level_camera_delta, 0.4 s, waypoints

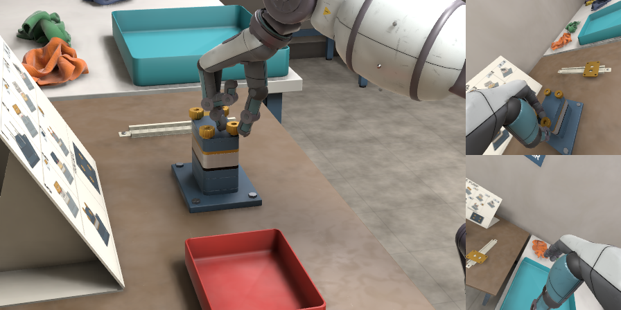R 57 139 1794, 0 100 0, -99 0 -13, 119, tips 21 -14 152, 30 130 154, 6 130 155. L 3 450 1151, 1 100 0, 90 -1 -44, 9, tips 20 -37 153, 24 -77 155, 9 -55 80. Camera 585, 0 40 92, 100 -1 0

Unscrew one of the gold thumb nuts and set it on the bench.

R500501500500500500500 L500499501499487501503t501502500i499497500m500500501
